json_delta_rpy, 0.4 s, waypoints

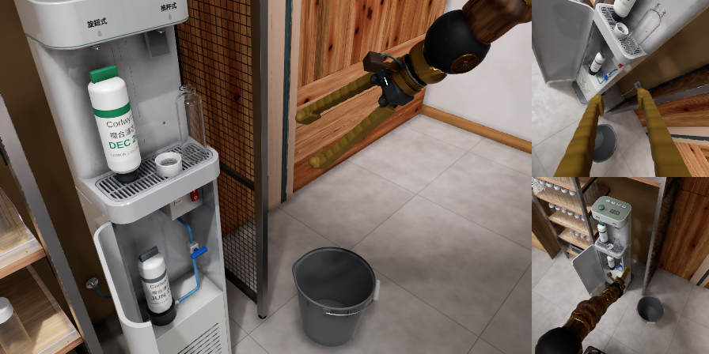R 812 161 951, 65 23 -72, 74 -38 55, 80. Camera 336 759 1403, 58 -56 -59, -70 -72 0

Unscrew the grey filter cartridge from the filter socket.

{"arm": {"position": {"x": 27.3, "y": 71.1, "z": -70.0}, "rotation": {"roll": 22.0, "pitch": 4.6, "yaw": -15.8}}}
